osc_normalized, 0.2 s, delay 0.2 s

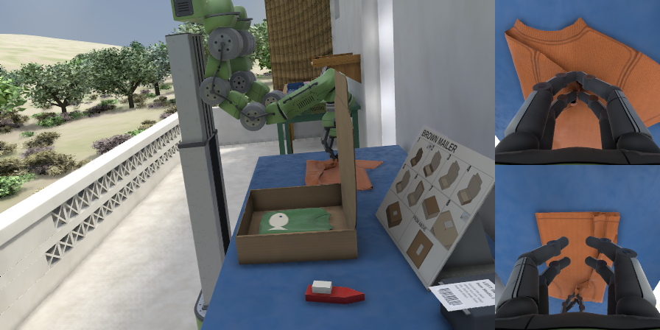R 444 -203 144, 0 0 -100, -100 0 0, 25, tips 19 -20 147, 18 20 146, -18 20 147, -18 -20 147. L 459 97 38, -19 0 -98, 98 1 -19, 0, tips 19 3 147, 18 -6 148, -18 -7 148, -18 8 148. Base. Camera 337 -1742 544, -14 95 -26, 99 12 -12

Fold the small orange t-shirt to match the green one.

[0.000, 0.000, 0.000, 0.000, 0.000, 0.000, 0.61, 0.000, 0.000, 0.000, 0.000, 0.000, 0.000, 0.000, 0.000, 0.000, 0.000, 0.000, 0.000, 0.032, -0.011, -0.011, 0.005, 0.039, -0.001, 1.00, 0.000, 0.000, 0.000, 0.000, 0.000, 0.000, 0.000, 0.000, 0.000, 0.000, 0.000, 0.000, 0.000, 0.000, 0.000]
